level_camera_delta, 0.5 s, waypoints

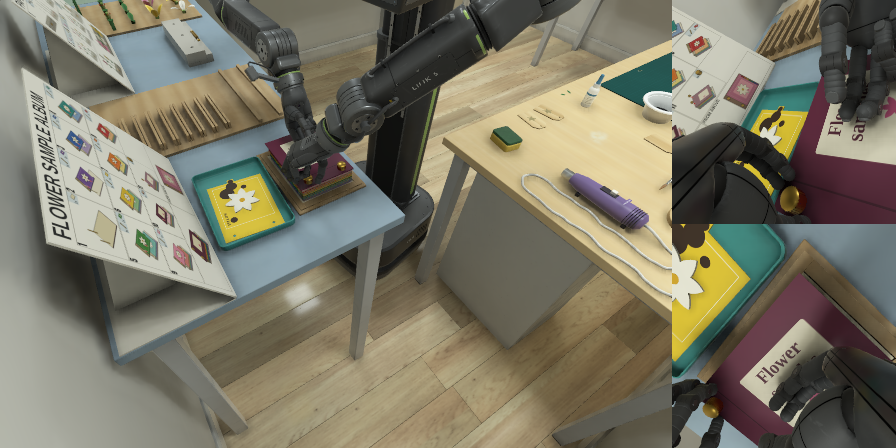R -55 482 629, 49 21 -85, -11 98 18, 18, tips 13 24 104, 20 55 105, 5 54 105, -8 34 56, -18 33 50. L -53 509 544, 1 100 0, 99 -1 -13, 30, tips 12 -20 105, 19 -62 105, 5 -63 105, -9 -33 53, -18 -34 48. Base. Camera 1368, 1 77 64, 100 -1 0

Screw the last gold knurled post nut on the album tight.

R499504500499500500504t500500500m500509502l500500500 L499501502501424500483t501486496i500504499m500505499r500500501l501501499 B500500500
